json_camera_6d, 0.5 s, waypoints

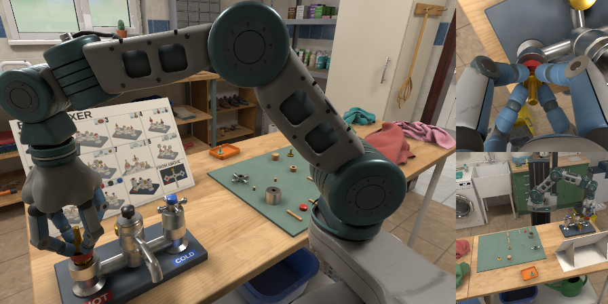R -263 156 485, -2 91 41, 88 21 -43, 17, tips 0 -18 156, 18 0 156, 0 18 157, -18 0 157. Base. Camera 478, 2 -91 -41
{"arm": {"position": [-0.263, 0.156, 0.485], "rotation": [0.484, -0.355, 0.800, 0.875, 0.212, -0.435], "gripper": 0.017, "thumb": [0.000, -0.018, 0.156], "index": [0.018, 0.000, 0.156], "middle": [0.000, 0.018, 0.157], "ring": [-0.018, 0.000, 0.157]}, "base": [0.000, 0.000, 0.000]}

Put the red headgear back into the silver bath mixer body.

{"arm": {"position": [-0.263, 0.159, 0.486], "rotation": [0.490, -0.353, 0.797, 0.871, 0.212, -0.442], "gripper": 0.002, "thumb": [0.000, 0.002, 0.145], "index": [-0.014, 0.002, 0.134], "middle": [0.000, -0.017, 0.133], "ring": [0.016, 0.002, 0.133]}, "base": [0.000, 0.000, 0.000]}
